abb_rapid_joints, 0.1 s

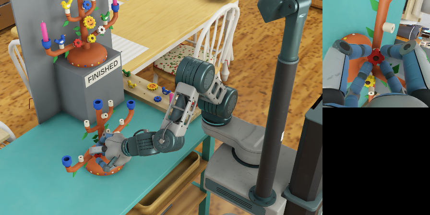R joints 0 -94 32 114 60 18 100, 480 356 951, 82 6 -57, 49 -59 64, 29, tips 0 -25 157, 24 0 158, 0 23 158, -24 0 157. Torso joints 575. Base. Camera -417 1143 2072, 49 -62 -62, -79 -61 -1
MoveAbsJ [0.5,-94.5,32.4,114.1,59.9,18.4,100.2], vmax, fine, tool0;
g_MoveTo 28.9;
Set_thumb [0.0,-24.9,157.4];
Set_index [24.1,0.0,157.6];
Set_middle [0.0,22.9,157.6];
Set_ring [-23.9,0.0,157.4];
Set_torso [574.8];
Set_base [0.0,0.0,0.0];

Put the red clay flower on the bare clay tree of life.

MoveAbsJ [0.5,-94.4,32.5,114.0,59.8,18.3,100.2], vmax, fine, tool0;
g_MoveTo 37.4;
Set_thumb [0.0,-30.9,157.3];
Set_index [30.2,0.0,157.6];
Set_middle [0.0,29.5,157.6];
Set_ring [-29.9,0.0,157.3];
